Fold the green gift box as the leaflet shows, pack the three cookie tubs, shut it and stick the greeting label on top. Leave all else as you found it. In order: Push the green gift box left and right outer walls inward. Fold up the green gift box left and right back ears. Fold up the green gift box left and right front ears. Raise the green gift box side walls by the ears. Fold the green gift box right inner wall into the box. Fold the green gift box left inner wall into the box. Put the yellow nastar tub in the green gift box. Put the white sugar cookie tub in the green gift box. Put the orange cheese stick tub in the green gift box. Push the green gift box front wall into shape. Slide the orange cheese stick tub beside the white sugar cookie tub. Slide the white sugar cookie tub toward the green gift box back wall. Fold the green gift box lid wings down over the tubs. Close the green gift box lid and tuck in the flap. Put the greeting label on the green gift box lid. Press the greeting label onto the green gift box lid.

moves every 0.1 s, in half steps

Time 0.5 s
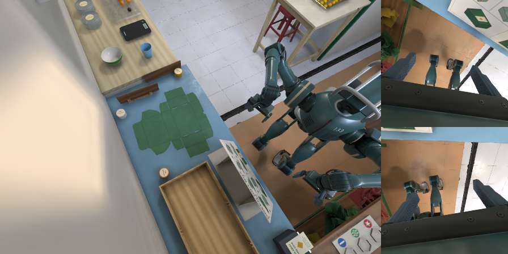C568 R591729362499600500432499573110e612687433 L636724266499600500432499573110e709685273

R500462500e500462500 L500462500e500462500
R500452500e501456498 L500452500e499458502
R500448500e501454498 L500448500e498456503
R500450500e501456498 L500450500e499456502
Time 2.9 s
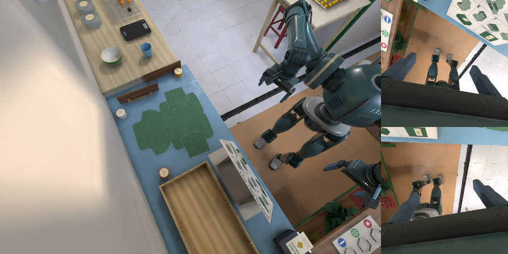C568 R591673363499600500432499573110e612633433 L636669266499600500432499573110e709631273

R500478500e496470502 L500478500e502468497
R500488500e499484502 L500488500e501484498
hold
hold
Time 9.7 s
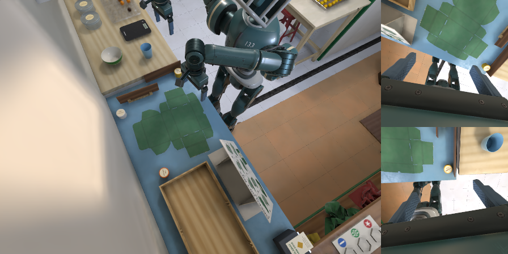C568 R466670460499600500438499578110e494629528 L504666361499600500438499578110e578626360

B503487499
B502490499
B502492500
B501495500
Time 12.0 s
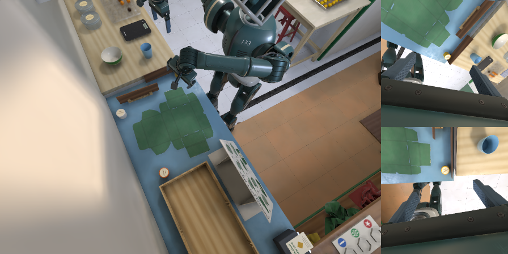C568 R463670463499600500438499578110e490629532 L485671382475589538424458550110e573632358

L444482570565456510500e501528473
L443470567572452505500e501532473
L441458559580448500500e501534473
L443448547587446495500e502536471
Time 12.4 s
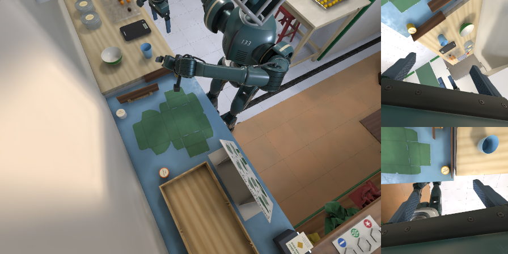C568 R463670463499600500438499578110e490629532 L473665396454561564418443496110e573638353

L444440531596444486500
L447434515604444479500
L449430498613444472500
L457432479619448464500
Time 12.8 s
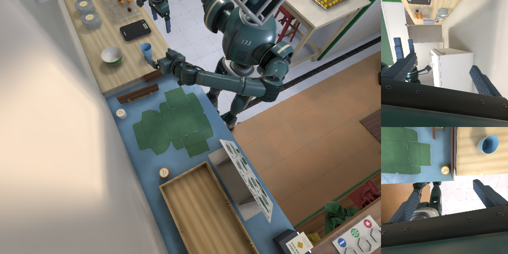C568 R463670463499600500438499578110e490629532 L462652399432518571427482434110e574647347

L466436461627454459500
L477446446634460454500
L487458432637466451500
L499472422641470449500
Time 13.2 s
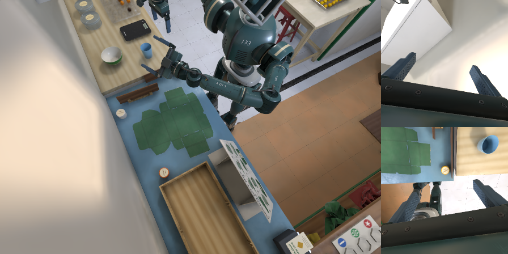C568 R463670463499600500438499578110e490629532 L457641389413486548457569442110e576659341

L511492417641476449500e520580472
L522516417639480448500e524576477
L531542417638480447500e529576479
L536578424636482441500e530576482
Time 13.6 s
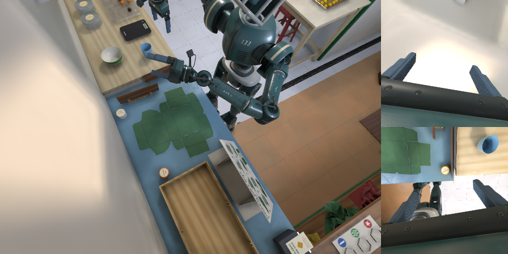C568 R463670463499600500438499578110e490629532 L461644372402489518495595530110e581675335

L538612434633482438500e528580490
L538648446629482433500e528580495
L539682462624480426500e525576500
L541712479616478419500e522578505
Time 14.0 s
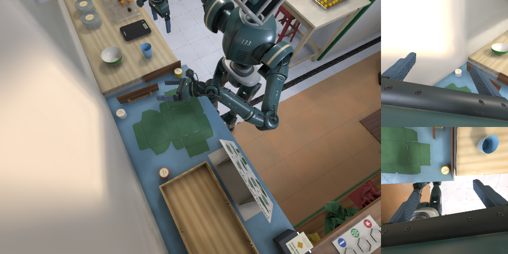C568 R463670463499600500438499578110e490629532 L469673361404526511518527594110e587691334

L547736501609474411500e514574512
L558754515591470403500e505566516
L563742522563474404500e490552519
L564708521534480412500
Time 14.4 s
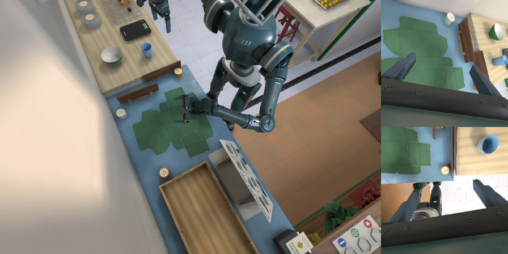C568 R463670463499600500438499578110e490629532 L481723362434570526491458591110e589705337

L559662509509488425500
L554624497491494436500
L549594485482498445500
L541570479479500455500
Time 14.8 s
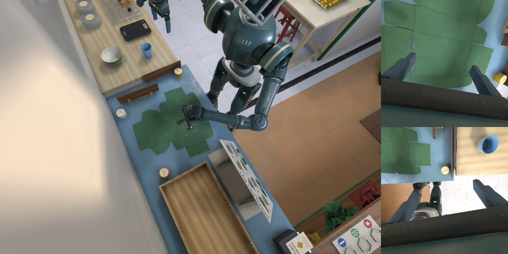C568 R463670463499600500438499578110e490629532 L492751362472594522467469589110e582707340

L535550478479500464500
L529536479481500472500
L522522480485500478500
L515514485490500485500
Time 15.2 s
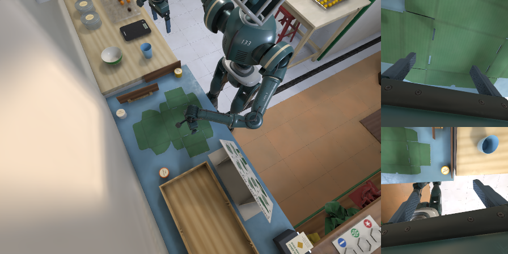C568 R463670463499600500438499578110e490629532 L498759358494599509463489592110e576706342

L508506493493500492500
L504502497
hold
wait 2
R500500500498502499500
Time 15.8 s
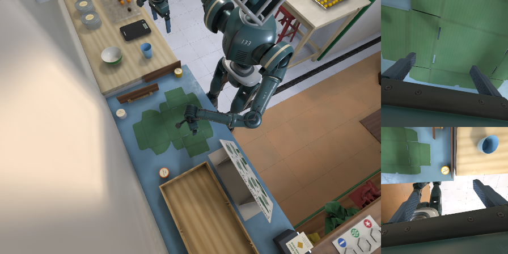C568 R463670463499600500438499578110e490629532 L499760357497600506462493592110e575706342

R501502498495506497500
R502506496491512495500
R505508496486518492500e503508515
R507508492482524488500e506512523
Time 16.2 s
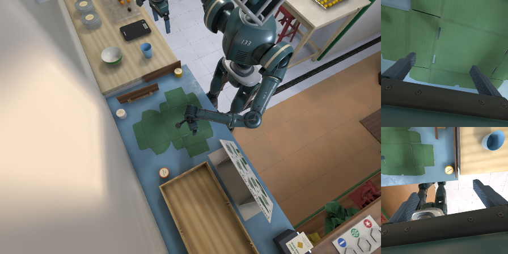C568 R463671462502600494444506583110e490630534 L499760357497600506462493592110e575706342

R507508490477528483500e504518527
R508510486473534479500e504524531
R509508482469542474500e505528537
R511504476465548468500e504532539 L500500500
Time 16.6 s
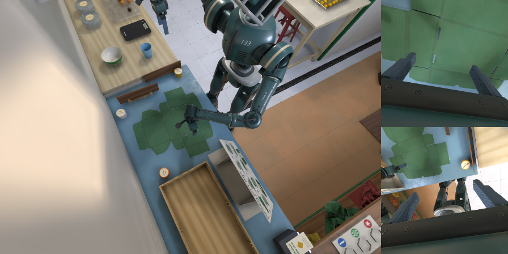C568 R465673459513595473468530590110e491635540 L499760357497600506462493592110e575706342

R511498472462552461500e503538540
R508494468461554454500e502546542
R506488464460558444500e501552541
R502480462459560433500e499560540
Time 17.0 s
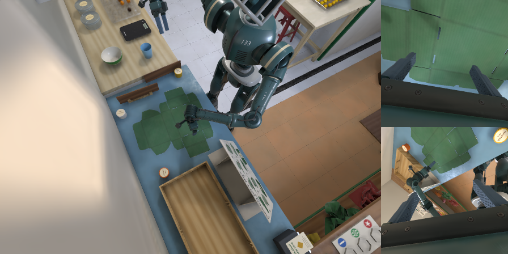C568 R467672453525577441518556581110e492644548 L499760357497600506462493592110e575706342

R498472462458560423500e498566538
R491466461458558414500e495572534
R484462462460556401500e490578527
R477460463461550391500e487582520
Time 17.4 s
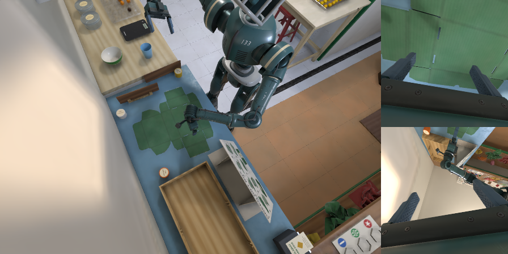C568 R466665445528537411579544543110e491658555 L499760357497600506462493592110e575706342

R469462465462544380500e486584513
R464470465464536372500e484584505
R459482462469526363500e477588492
R457498458474516359500e471588482
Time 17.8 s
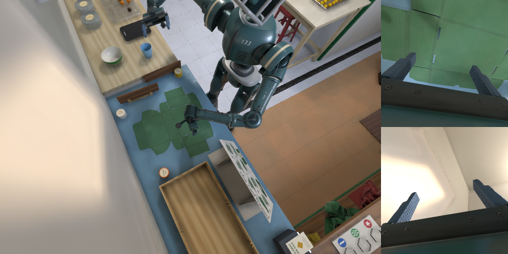C568 R459659437515491402592466517110e487675556 L499760357497600506462493592110e575706342

R459518450478508354500e470584472
R466534441484502353500e469572465
R473554431490496354500
R480572428497494358500
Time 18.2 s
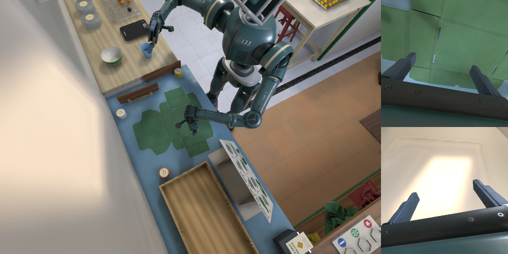C568 R451665426492475404517404524110e480691549 L499760357497600506462493592110e575706342

R490588426504496361500
R500602428510498367500
R514612428516500373500e470528445
R528618431520502379500e470516443
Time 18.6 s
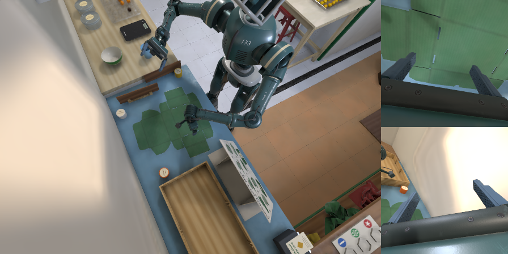C568 R450685410479496402429432518110e474700537 L499760357497600506462493592110e575706342

R545620438526504384500e470508441
R562622447532508390500e473508440
R576618457536512399500e475506437
R584614470542514409500e476498435
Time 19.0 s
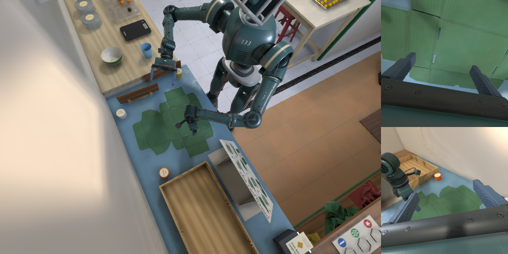C568 R462710398485531406401500516110e468702524 L499760357497600506462493592110e575706342

R587610486546516418500e478492440
R586602501551520427500e480488439
R584594513551524439500e482486440
R578584524553526449500e484482441
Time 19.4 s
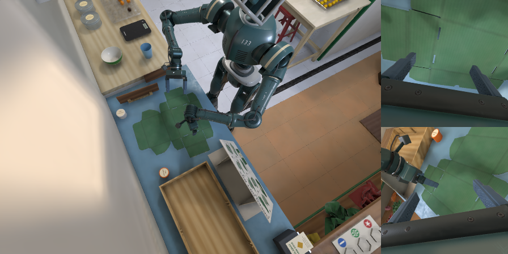C568 R480732397499565424417542537110e464700512 L499760357497600506462493592110e575706342

R570576535552526458500e488484446
R559566543552526467500e491482450
R550558550551526477500e492480452
R541548551547526484500e493476453
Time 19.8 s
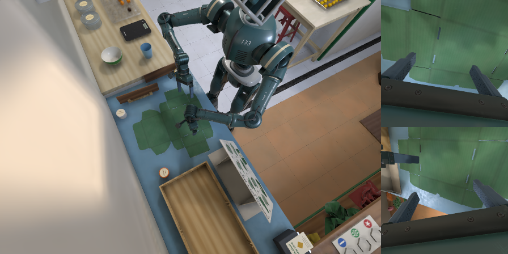C568 R493747405507588452438541567110e462697501 L499760357497600506462493592110e575706342

R532538551542524489500e496480461
R524532549540522494500e496480466
R518526546535520498500e497486471
R512518541530518500500e499484472
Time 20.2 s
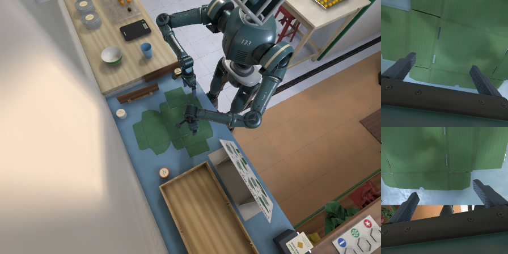C568 R498754415506597477453523585110e461693494 L499760357497600506462493592110e575706342

R508512536524516502500e499488481
R504510530520512501500e500490484
R504506522514508503500e500492487
R501504514510506503500e500496491
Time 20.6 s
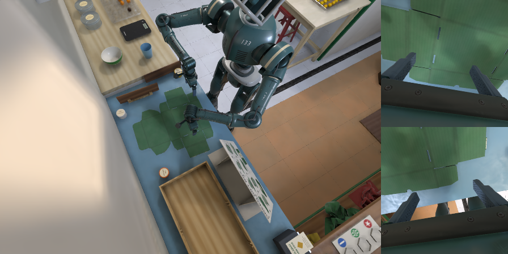C568 R499756422503600491461509592110e461691491 L499760357497600506462493592110e575706342

Re501498494
hold
hold
hold
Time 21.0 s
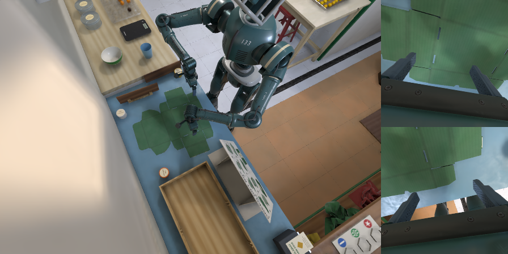C568 R500757422502600493462507592110e461690490 L499760357497600506462493592110e575706342

R478518477500500500492 L500518500500500500494
R456536451501500498484 L501534498500502500487
R445546441 L499544497
R445544441500500500487 L499544497500500500492
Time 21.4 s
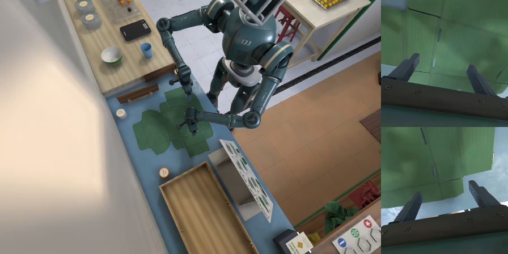C568 R491764413503600494463507593089e462693486 L499767356497600506463493593093e575708343

R447546442 L501544498500500500500
R447548442e513518459 L501542498500502500494
R458556455498502499500e514520462 L499542497
R469560470e514528474 L501542498
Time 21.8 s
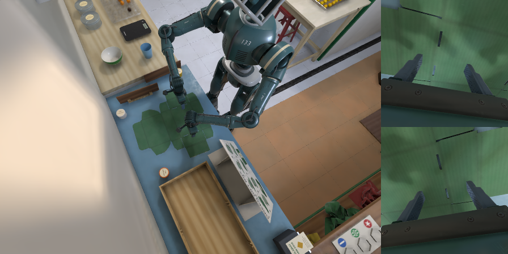C568 R481774403504600494463507593085e465698477 L499776356498600506464493593085e575712345

R485550485 L500534500
R496532495499500502500 L500524500500500500500
R500522500 L500522500
R500520500 L502520501
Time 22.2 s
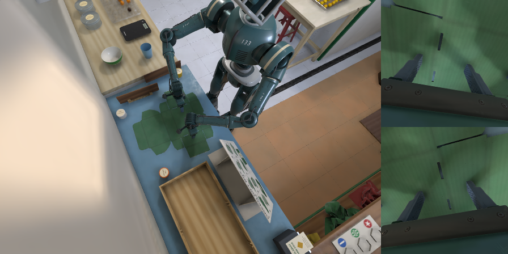C568 R480780402503600494463507593085e467702475 L499781356497600506464493593085e575714347

L500516500
R500514500 L502514501
R502514505498496499500 L507514508503498499500e506502497
R502514513498492499500 L516514517504494500500e515504492
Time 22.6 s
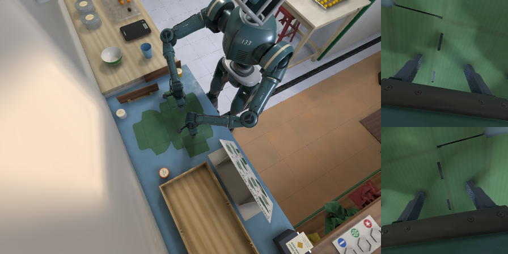C568 R480781402502600494462506592085e467702475 L499781356497600504463495593086e575714347

R504514522497488496500 L527514535505486498500
R505514532497484496500 L538514548505482498500
R508514541499480497500 L542514557505480498500
R509514543499478497500 L546512561507478499500
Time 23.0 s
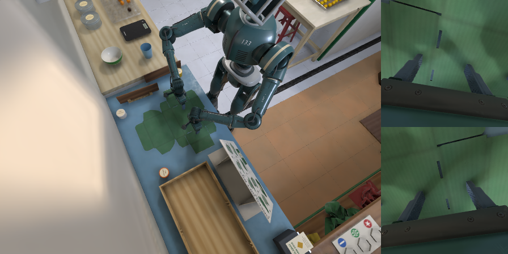C568 R481781407502600495451506587085e465702479 L506781365496600504452495588086e579715345

R509514543500478496500 L547512564507476499500
R509514539498480495500 L544512562506476501500
R510514533497484496500 L537512554507480499500
R508512527499488497500 L528512540507484499500
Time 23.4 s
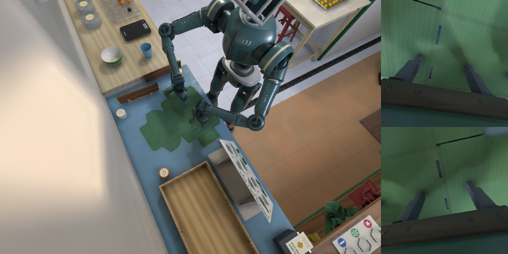C568 R483781413503600494439506579085e464701484 L513781375495600503441494580085e585719345

R506508519 L518506526
R501498512 L508496511e505496496
R482470499e493478508 L493468487e499480488
R459442487e490464506 L479442459e495466484
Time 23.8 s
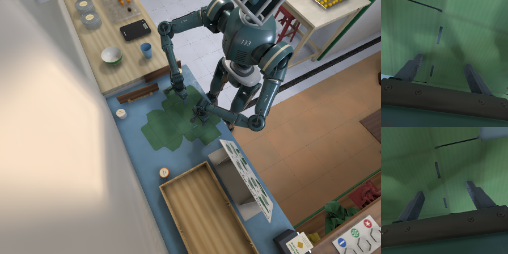C568 R480777415504600495438506578085e463699486 L513777375496600505439493579085e586718344

R429446476499500497500e494470499 L466446427
R410472472e499484490 L461470408
R398486470e501490480 L456484399
R404488471 L458488405
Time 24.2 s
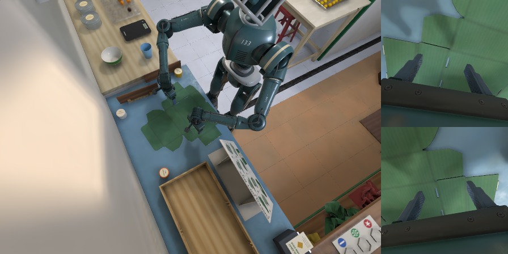C568 R462770409505600495438507578085e462695484 L505770356496600506439492579085e583711341

R439490483 L474492438
R479496493 L490496476498500499500
hold
hold
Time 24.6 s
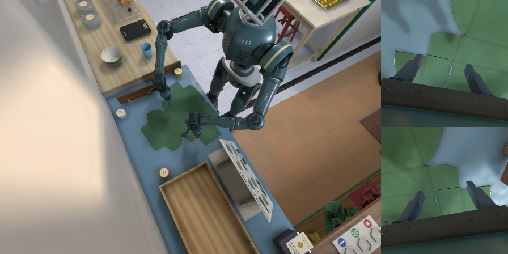C568 R457769407505600495438507578085e463694482 L503769351496600506439493579085e580710342

R499530497500504500500 L491498491500504500500
R498556495500506500500 L483500482500506500500
R500558496500506500500 L484526487500506500500
R499538497 L493556496
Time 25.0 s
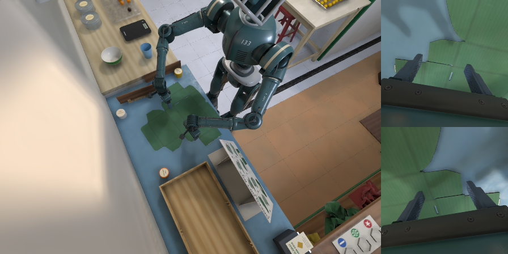C568 R456778406505600495441507580085e464699480 L500773348496600506441493581085e578710343

R500528500 L502560501
R501522498 L500544500
R502514501 L500532500
L500526500
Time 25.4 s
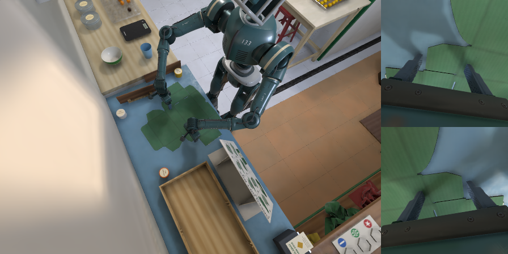C568 R456781406504600495441506581085e465701479 L501781348496600506441493581085e577714345

L500516500
hold
hold
R503500499 L497502501
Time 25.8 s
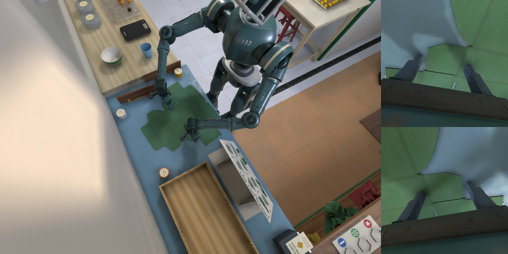C568 R456781406503600495441506580085e465701479 L501781348497600505441494581085e577714346

R504494497 L495494502
R506498494 L493496505
R505502491 L493502510
R506504492 L494506511
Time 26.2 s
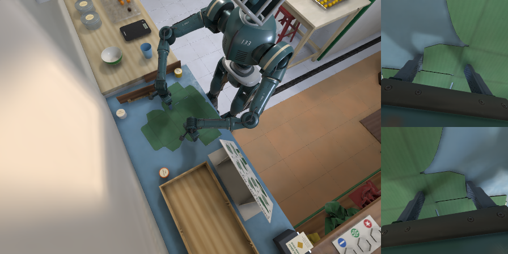C568 R457781405504600495441507580085e465701478 L499781349496600505441494581086e576714346

R504500493500502500500 L494500506
R504492493 L494492506
R504480493 L494480506
R507468492e494476499 L493468508
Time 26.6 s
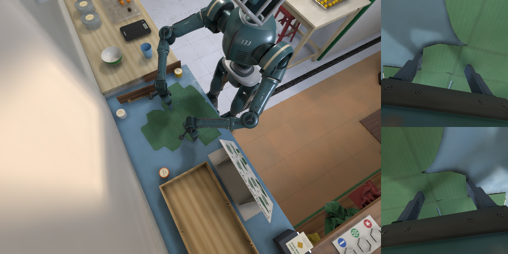C568 R457779405504600495442506581086e465700477 L499779350497600505441494581086e575714346

R508462489e495476502 L492462511
R511460483e496478498 L490462515
R511466483 L489466517
R506488492 L494486508
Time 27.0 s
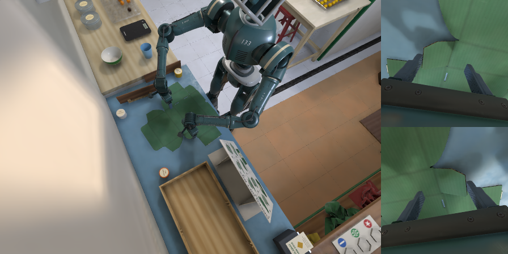C568 R459771403504600495442506581086e464696477 L498772352497600505441494581086e575711345

R498512504 L501510498
R493526512 L508526489
R490530515 L512530486
R492534511 L508534489e507506499
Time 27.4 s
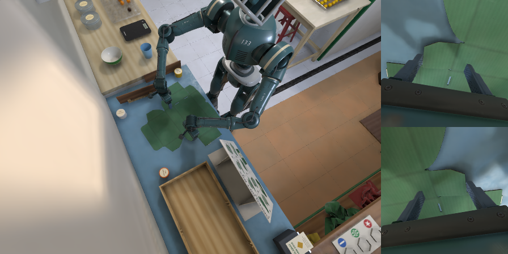C568 R457776405504600495442507581085e464698478 L499777349496600506441493581085e576713345

R497534505 L505534496
R505524496 L497522505
R506506489 L494508511
R506484489 L493484510
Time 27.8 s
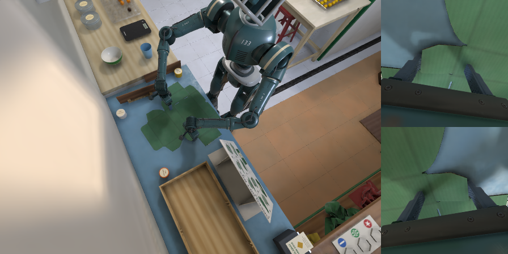C568 R458780405504600495442506581086e465700477 L499781350497600505441494581086e575714346

R508466489 L492468511
R514454483495498497500 L486454517504502505500
R518450475492500493500 L482450525508502507500
R524450468489500492500 L476448532511500508500
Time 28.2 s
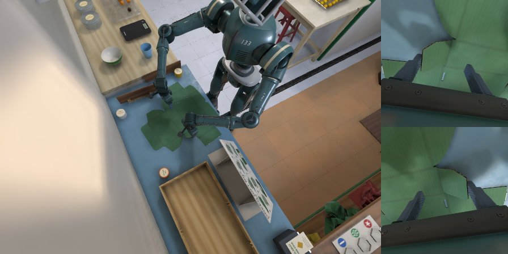C568 R460771401507599492442511581085e465697477 L496771354494599509442489581086e575711345

R529452459485500490500 L469452540515500510500
R535462453482500488500e500494491 L465462547518500512500
R536474449481500485484e503500490 L465474549520500513484
R535494453479500484500e506514494 L466496546521500516500
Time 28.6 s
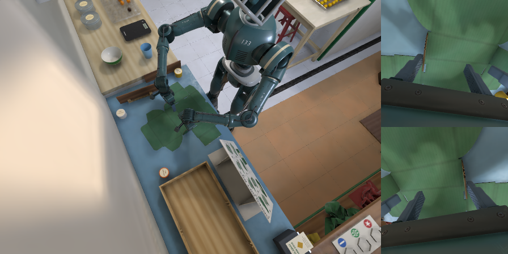C568 R467764391516597479443526578081e465696476 L489764363485597521444474578079e573711346

R530516462477500483469 L473516538523500517471
R521532473477500483500 L480532528523500517500
R514542483481500485474 L487542520519500515476
R508544489485500490500 L492544511515500510500
